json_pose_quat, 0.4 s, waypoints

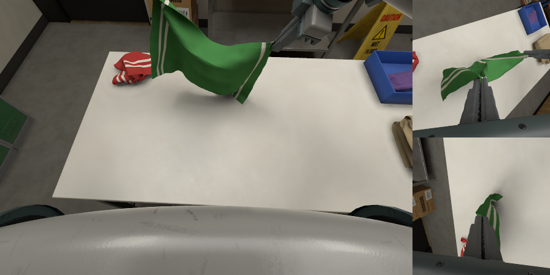R 598 -200 1091, 37 22 -91, -93 17 -33, 2. L 659 138 1215, 2 -59 -81, -35 -77 54, 2. Base. Head 0 63. Camera 120 0 1461, 45 0 -89, 0 -100 0
{"right": {"position": [0.598, -0.200, 1.091], "rotation": [0.214, -0.643, 0.734, -0.039], "gripper": 0.002}, "left": {"position": [0.659, 0.138, 1.215], "rotation": [0.301, 0.937, -0.164, 0.066], "gripper": 0.002}, "base": [0.000, 0.000, 0.000], "head": [0.001, 1.097]}

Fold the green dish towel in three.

{"right": {"position": [0.638, -0.255, 1.141], "rotation": [0.154, -0.668, 0.720, -0.113], "gripper": 0.000}, "left": {"position": [0.674, 0.143, 1.175], "rotation": [0.403, 0.913, -0.060, 0.009], "gripper": 0.000}, "head": [-0.003, 1.083]}
